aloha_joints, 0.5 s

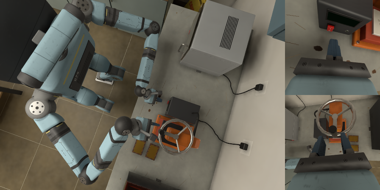R joints 78 38 -49 114 -131 97 50, 625 -202 410, 77 9 -63, 12 -99 0, 45. L joints 70 16 -93 100 15 -81 -85, 627 -16 58, 80 -3 -59, 2 -100 8, 0. Torso joints 331. Camera 547 -160 1207, -3 12 -99, 95 33 1
[1.214, 0.284, -1.621, 1.737, 0.265, -1.415, -1.476, 0.00, 1.365, 0.658, -0.853, 1.994, -2.285, 1.688, 0.873, 0.48, 0.331]

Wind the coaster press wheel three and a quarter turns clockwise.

[1.235, 0.301, -1.641, 1.730, 0.311, -1.405, -1.556, 0.00, 1.365, 0.658, -0.853, 1.994, -2.285, 1.688, 0.873, 0.48, 0.331]
